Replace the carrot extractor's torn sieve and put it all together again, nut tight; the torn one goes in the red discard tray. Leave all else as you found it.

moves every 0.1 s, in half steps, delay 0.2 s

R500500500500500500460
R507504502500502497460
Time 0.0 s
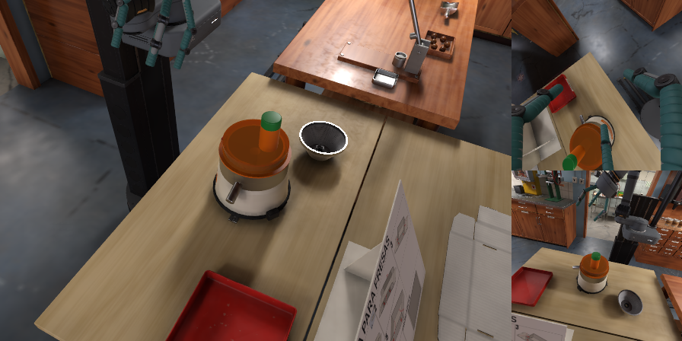C548 R454607417470583452407486535128e432541491

R518510505499508493460
R528514506495522480460
R535518508492538463460
R537520506491552450500
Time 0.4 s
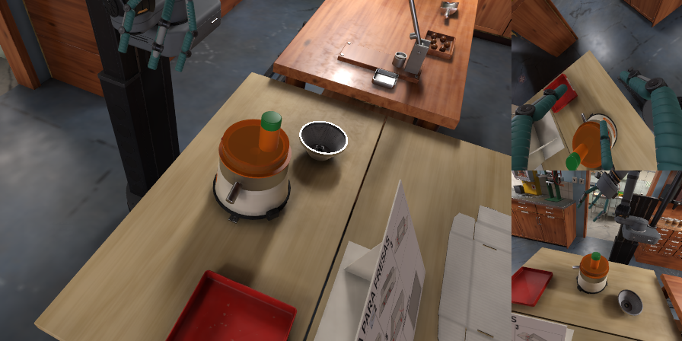C548 R456608417471583453409491540111e433541490

R534518506493560443500
R534518506496564443500
R532518505498566443500
R534518504501568443500
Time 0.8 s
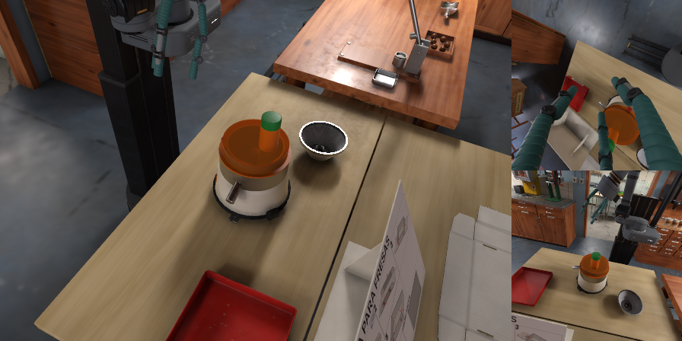C548 R464613419485589457436525573076e432541490

R534518504504568444500
R534520504508568445500
R532520505513568447500
R531518504514568448500
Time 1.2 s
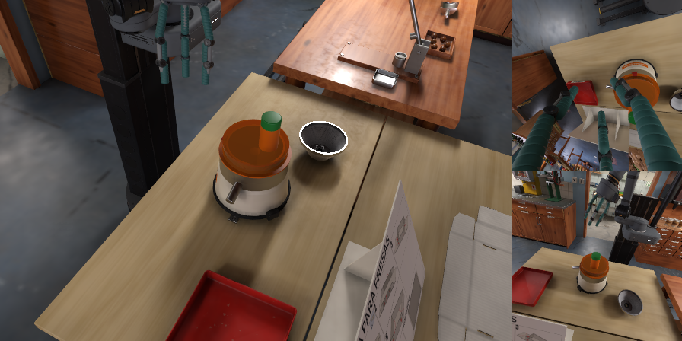C548 R472617420502592462495538592076e431541491

R532520502518568449500
R532520502521568450500
R532522502525566451500
R531520501528566451500
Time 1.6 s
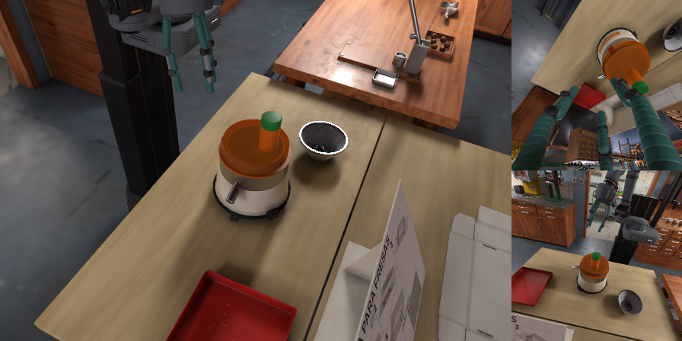C548 R479621420519593467555518582076e430541490

R531520501531566454500
R531520501535566456500
R531522501538564456500
R531522501541564458500
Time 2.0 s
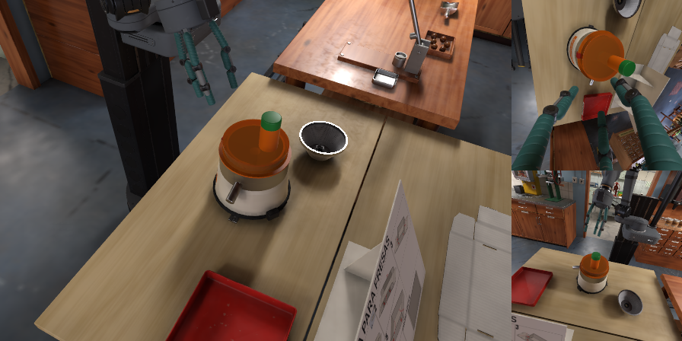C548 R486626421536589473588477542076e429541488

R530522499543562459500
R531522501546560459500
R530520499549558461500
R530522499553558463500
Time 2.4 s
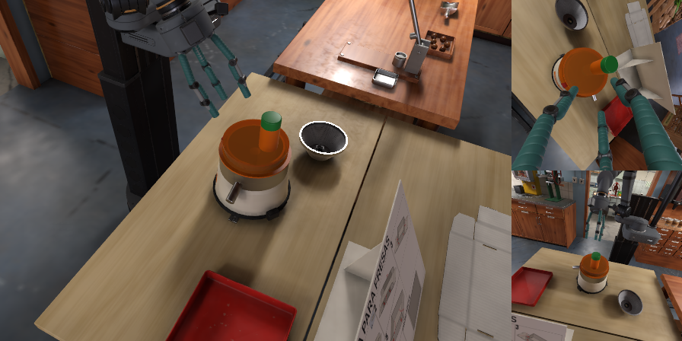C548 R493631420552583479582445485076e431542483

R531522498555556462500
R531522498555552464500
R531522498556548469500e519514454
R531522498543536475500
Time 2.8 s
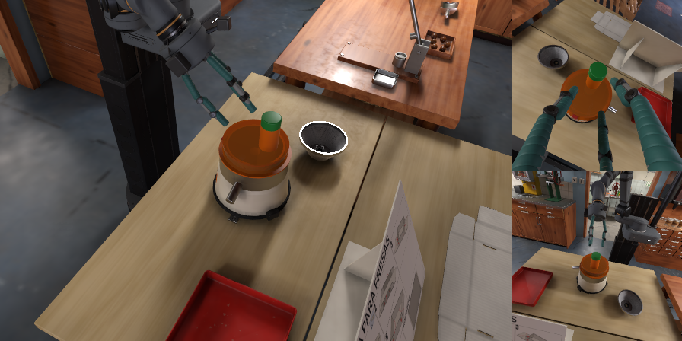C548 R500636420567573485546444431076e432545475

R530522496527522485500
R518516499513510493500
hold
R501500501
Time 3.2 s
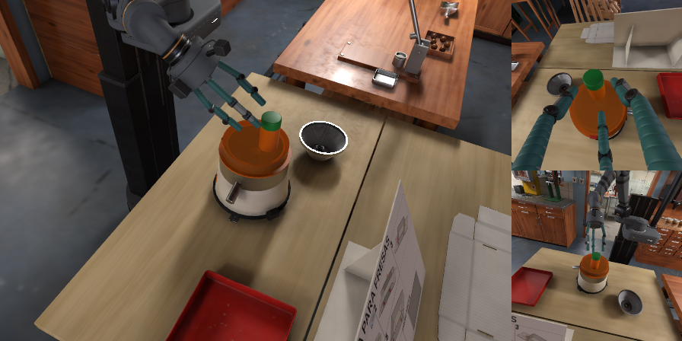C548 R507641419574566489520462409076e436548466

hold
hold
R508510500500500500493
R520520500
R530528499
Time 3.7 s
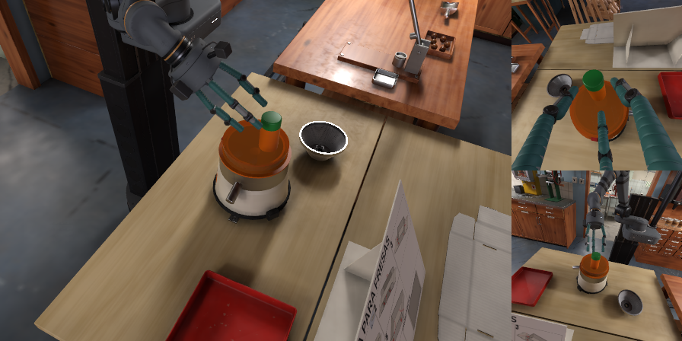C548 R507641419575566489519462409076e437549465

R533532496
R524524496
R517514498499500499493
R507506499
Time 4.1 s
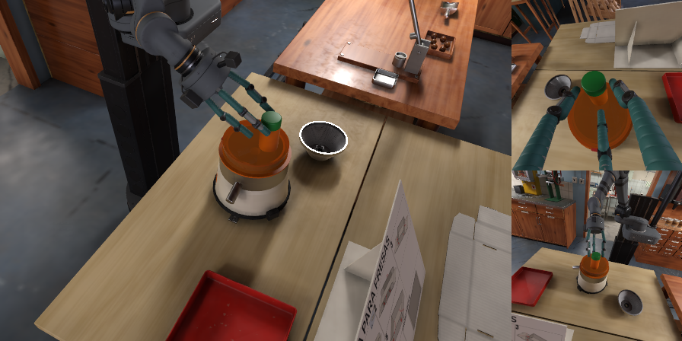C548 R513647419575566489519463409069e442552461

R500504500500500500500
R497502500
hold
R499500499500500500460
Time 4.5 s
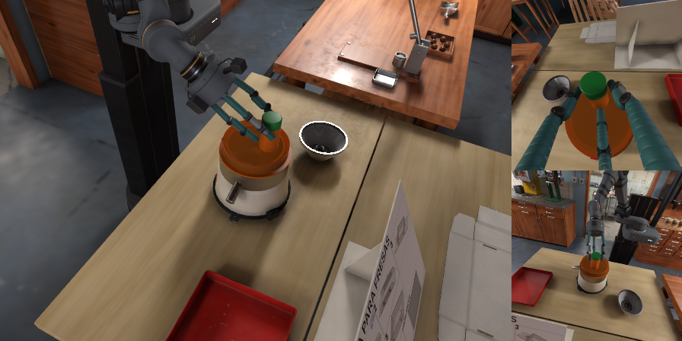C548 R515649419575565489519462410062e444553459

R499500501500500500460
R499500501500500500460
R500500500500500500490
R500500500500500500490
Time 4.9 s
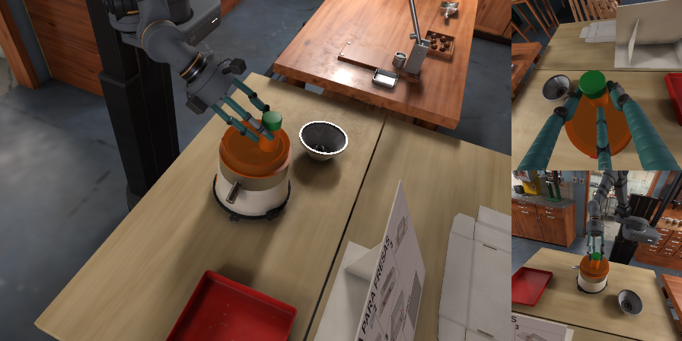C548 R514649419575565489519462409055e444553459

R500500500500500500490
hold
hold
R500490500
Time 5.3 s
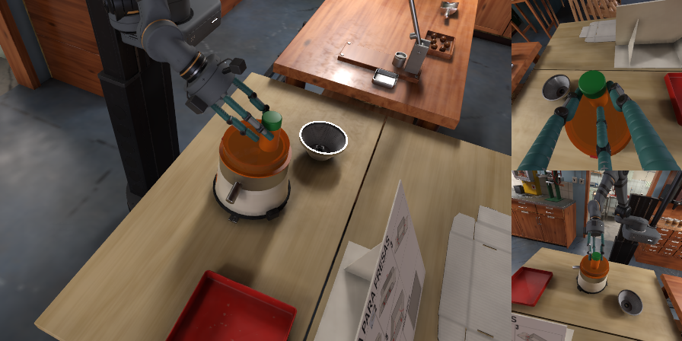C548 R514649419574566489520462409054e444553459

R500476500
R500456500
R496442496
R481436480500504500500
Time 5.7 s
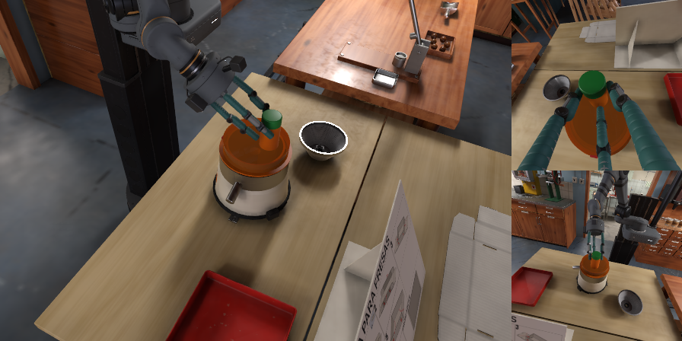C548 R514647419574566489520462409053e443552460

R463440461501510501500
R442456439501516504500
R431474425501522504500
R425494419501526504500
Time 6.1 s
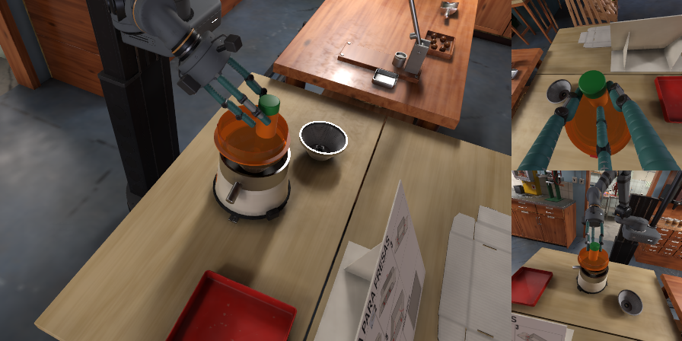C548 R510634414573567487517463409053e439547467

R424508421501528504500
R425522422498528504500
R427534423498528504500
R429544426500528503500
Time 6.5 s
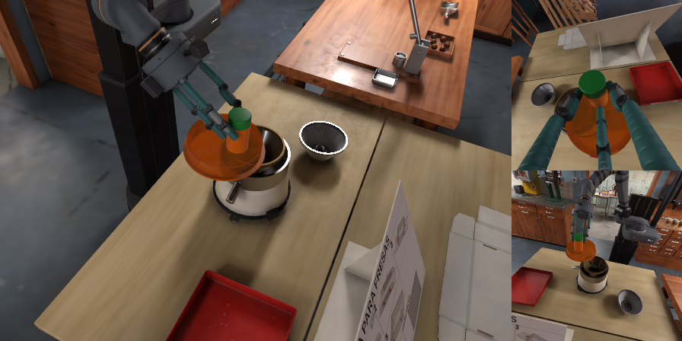C548 R494632398567570475501465406053e434548464

R434552431499528501500e478530460
R436560434497528500500e478534460
R439566439497528500500e483540456
R443572444497528500500
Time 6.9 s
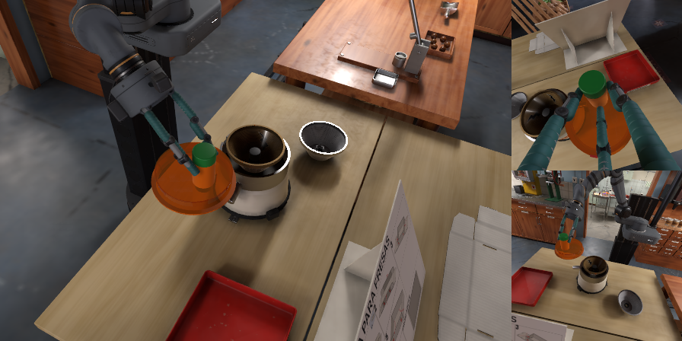C548 R479642381559571462483465408053e430553456

R449578447497528497500
R452582449497528497500e493554449
R454588455496526498500e498560446
R463594464494524497500e501566446
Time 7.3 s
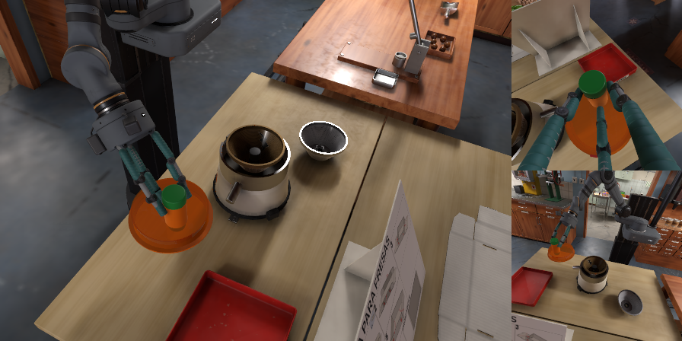C548 R468655369552569450466464413053e426563445

R470594471496520496500
R479576481499514499500
R490558493
R500536500499502501500
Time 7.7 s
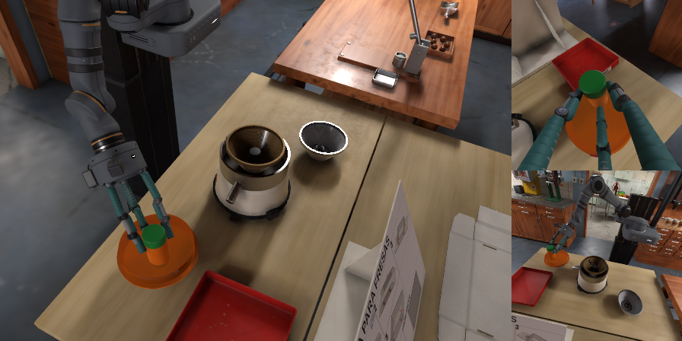C548 R458678359543566438448463423053e425578434

R501522501
hold
R500506503
hold
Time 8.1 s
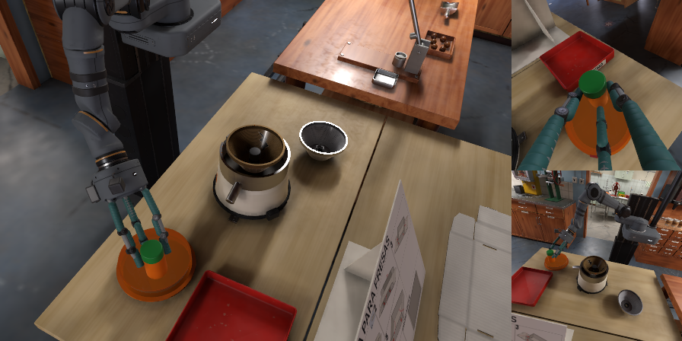C548 R456687357541566437445462425053e425585430

hold
R501502499499500499516
R503500497
R503498497
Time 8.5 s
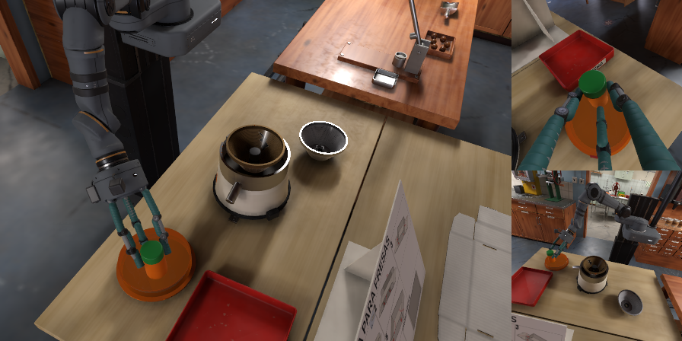C548 R456687357541566437445462425053e426585430

hold
hold
hold
hold
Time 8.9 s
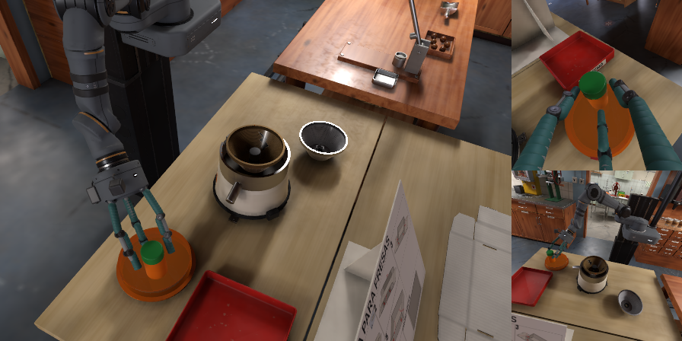C548 R457687357541565437445462425070e426585430

hold
R496492507
R491484514
R482472528
R475458543503498500472
R477446560510498499500
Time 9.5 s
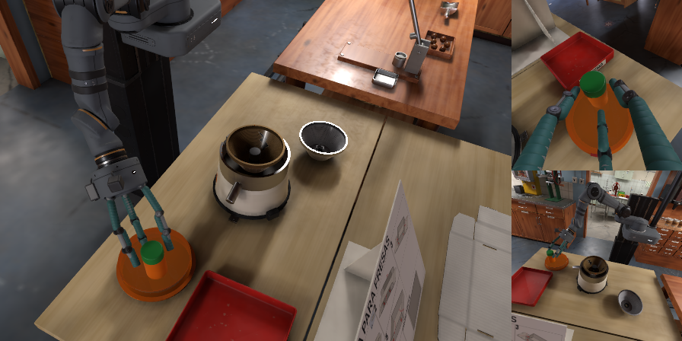C548 R456685359541565437445462425070e425583431

R487438573520498498500
R510438579528498498500
R529442580533500499500
R546452575532502502500
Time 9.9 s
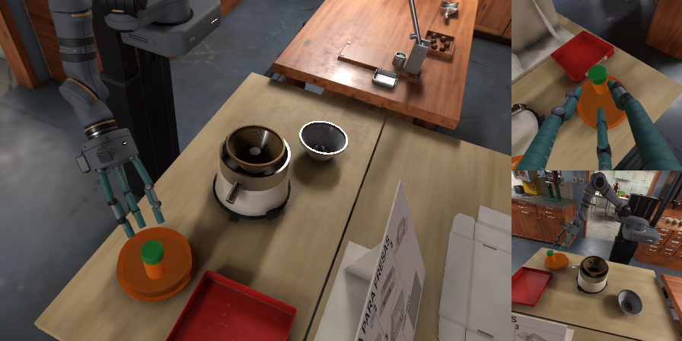C548 R451674371542569442445468423056e421569440

R555462569531502504500
R559470562528502506500
R562474554527504508500
R565480551525504509500
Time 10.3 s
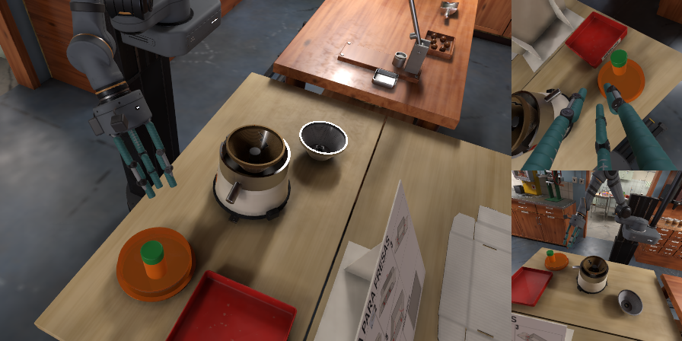C548 R460662388541581459445486418042e429554452

R570482550522504512500
R575484550522506515500
R581484553524506516500
R588488554525508520500
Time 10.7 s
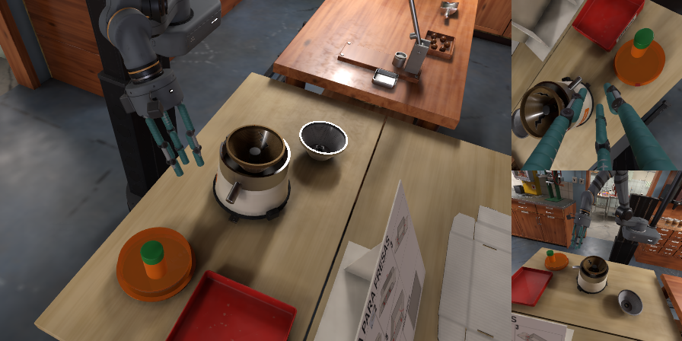C548 R474657399535590473443498418042e443548460

R589492553524508525500
R591498552521510527500
R588504549519510529500
R577516543515506524500
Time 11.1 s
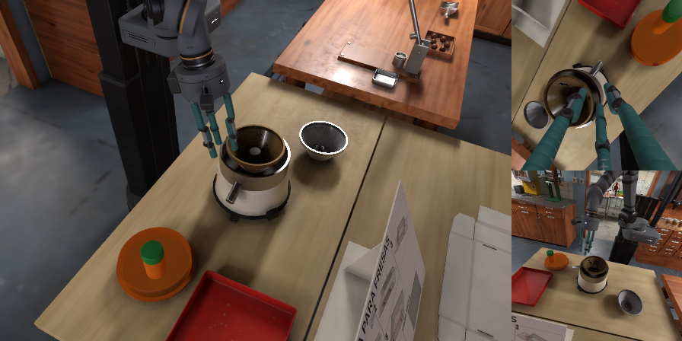C548 R493654411520597489438504421042e462547465

R562528532509504519500
R534532518
R511528506501502501500
R500516500
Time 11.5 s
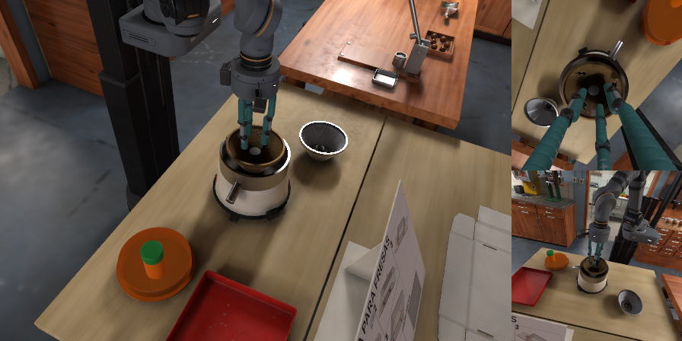C548 R509658421501600499434500425042e482552464

R500506500500500500500
hold
hold
hold
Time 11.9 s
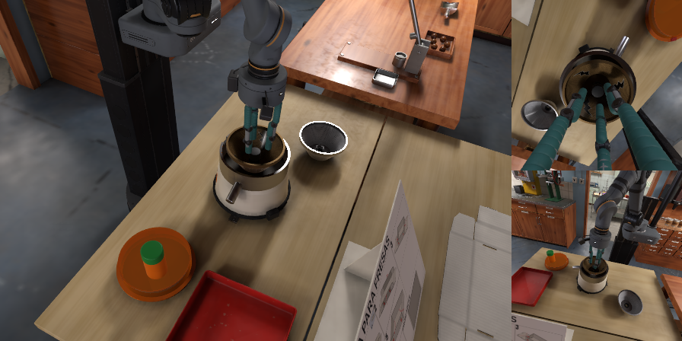C548 R511662421500600500433500426042e485553462

hold
R500508500500502500500
R500516500500506500500
R499524499500514500500
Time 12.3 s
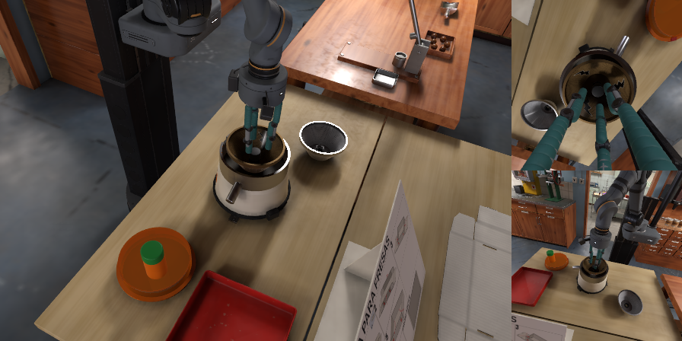C548 R511662422500600500433500426042e485553462

R497528500500520500500
R497528503499518499500
R499524501499514499500
R499518501500508500500
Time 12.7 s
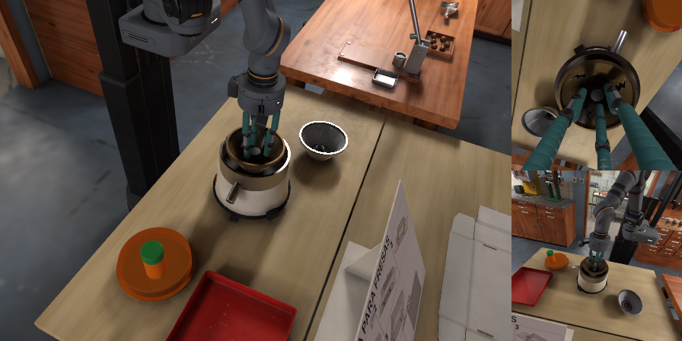C548 R510667422500600500425500434042e486555460

R500514500
R500508500
hold
R500500500
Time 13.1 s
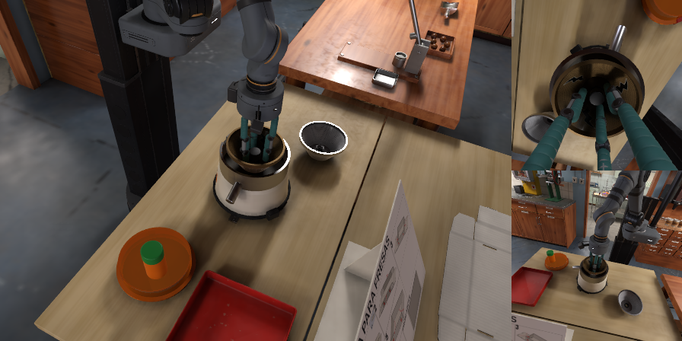C548 R510671422500600500422500438042e488557459

R500500500500500500495
hold
hold
hold
R499500499500500500463
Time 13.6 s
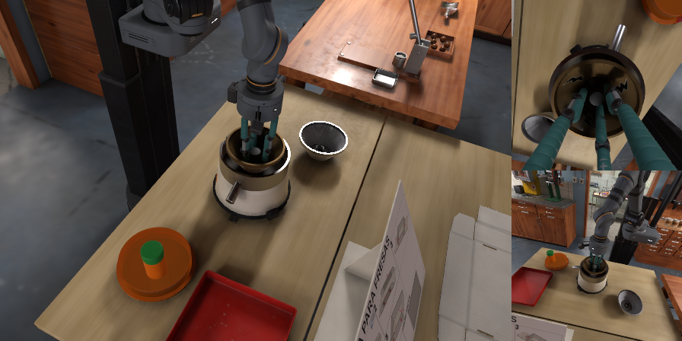C548 R510671422500600500422500438039e488557459

hold
hold
R500500500
hold
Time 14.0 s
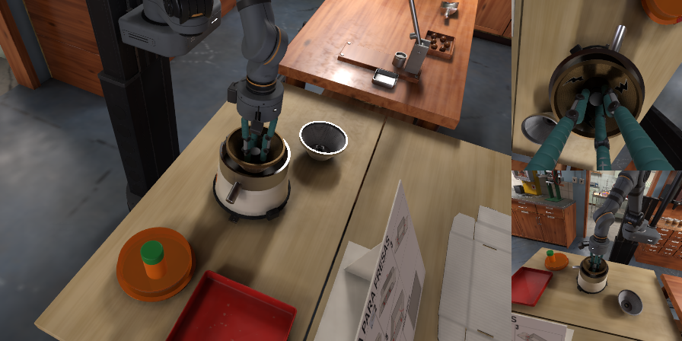C548 R510671422500600500422500438030e488557459

hold
hold
hold
R500500500500480500500
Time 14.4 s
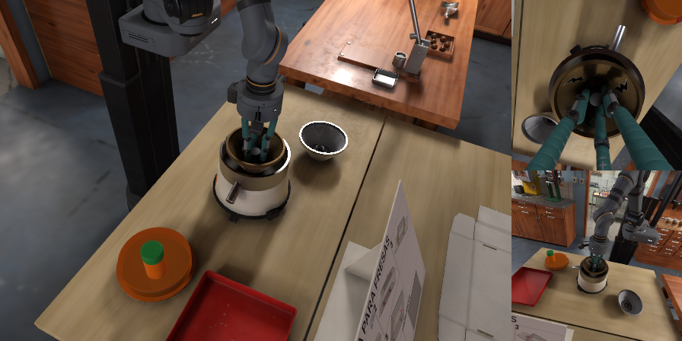C548 R510671422500600500422500438028e488557458

R500500500500458500500
R500500500500430500500
R500500500499406501500e486500494
R500500500499398501500
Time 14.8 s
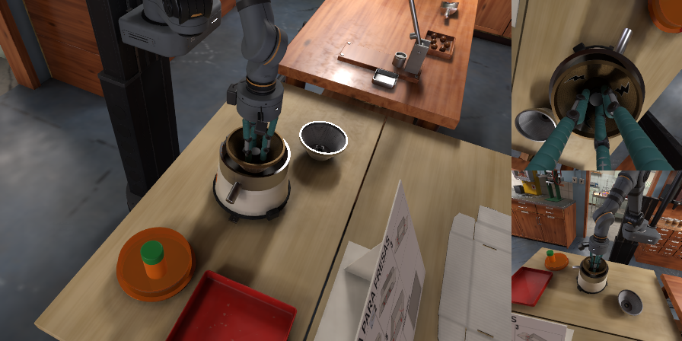C548 R510671422500600500432500427028e487557458

R500498500499398501500
R501498501499400501500
R501498501499398501500
R500496500499398501500
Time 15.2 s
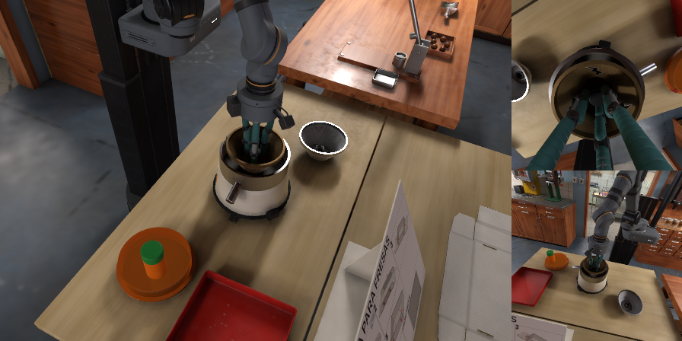C548 R510671422500600500499500400028e485557457

R501496501499398501500
R501496501497398500500
R501494501497398500500
R501494501497398500500
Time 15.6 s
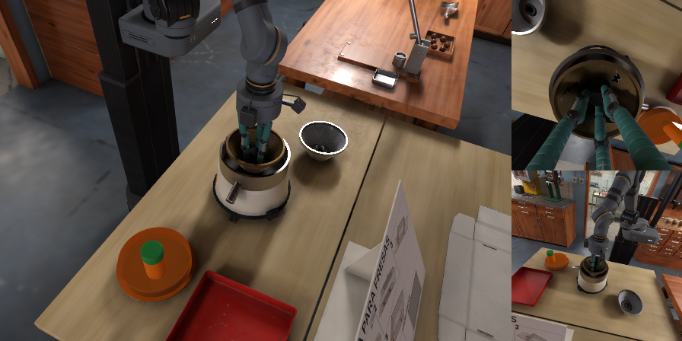C548 R510671422500600501569500428028e483558456

R501494501497400500500
R501494501497400500500
R501494501497398500500
R501494501497398500500
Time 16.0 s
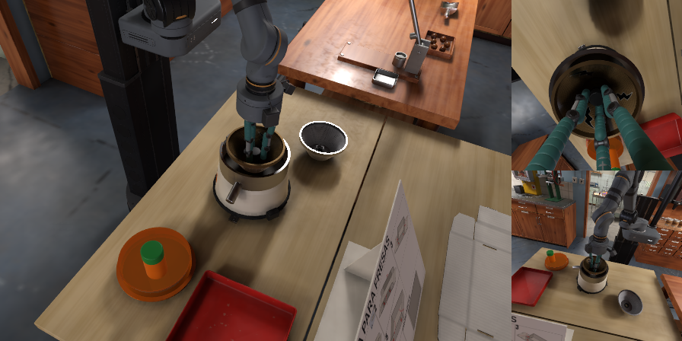C548 R510671422500600501600500497028e482558456

R501494501497398500500
R501494501499400501500
R501494501499400501500
R501494501497398500500
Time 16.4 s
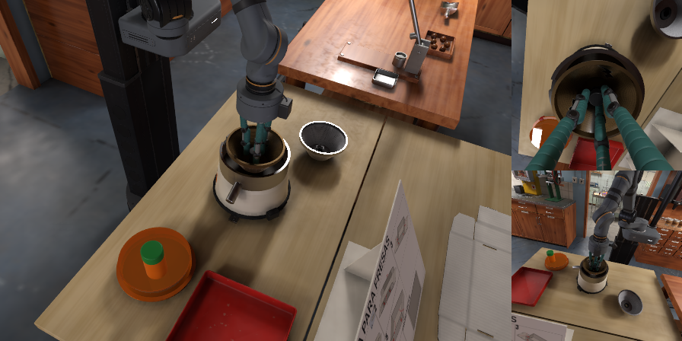C548 R510671422500600500573500568028e481558456

R501494501497398500500
R501494501499398501500
R501494501499398501500
R501494501497398500500
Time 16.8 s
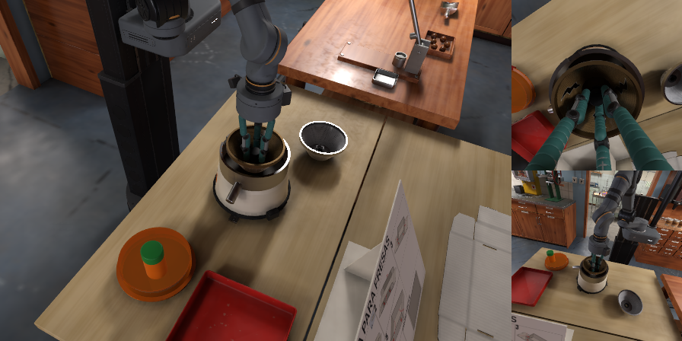C548 R510671422500600500505500600028e480559456

R501494501497398500500e487506501
R501494501499400501500
R501494501500398500500
R501494501499398501500
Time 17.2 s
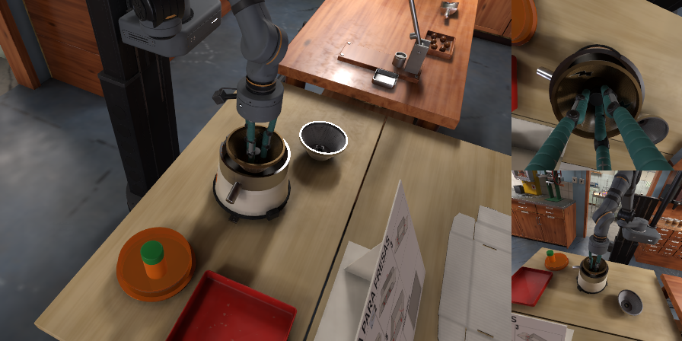C548 R510671422500600500433500574028e478560455

R501494501499406501500
R501494501499442501500
hold
R501494501500496500500
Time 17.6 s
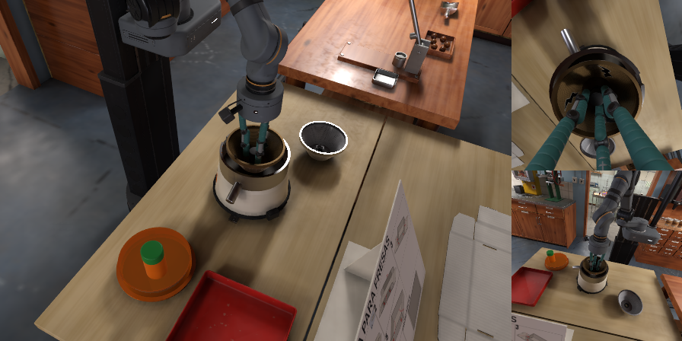C548 R510671422500600500400500508028e478561455

hold
hold
R499500501500500500500
hold
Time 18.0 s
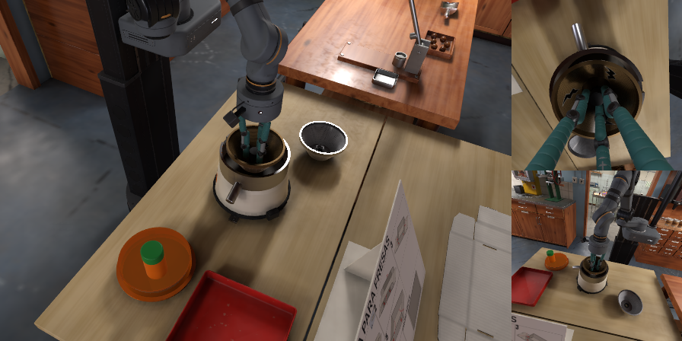C548 R510671422500600500400500499028e478561455

hold
hold
R501498501500508500511
R501496501500522500500
R501496501500558500500
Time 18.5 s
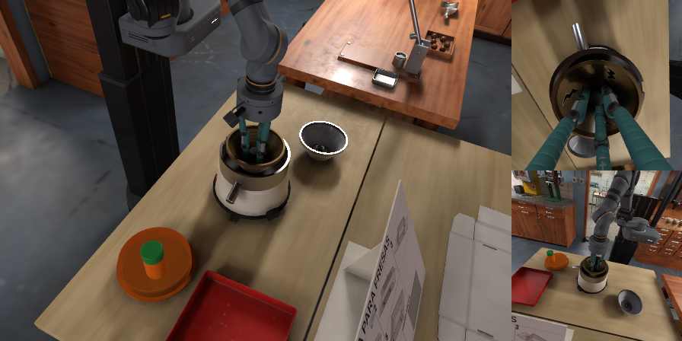C548 R510671422500600500400500499028e477561455

R500498500500592500500
R500502500501604499500
R499502499501608499500
R500500500500610500500
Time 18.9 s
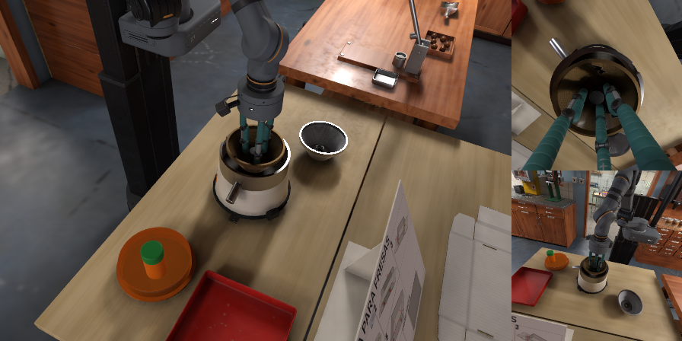C548 R510670422500600500412500548039e478560456

R500500500500608500500
R500500500501608499500
R500500500501608499500
R500500500501608499500
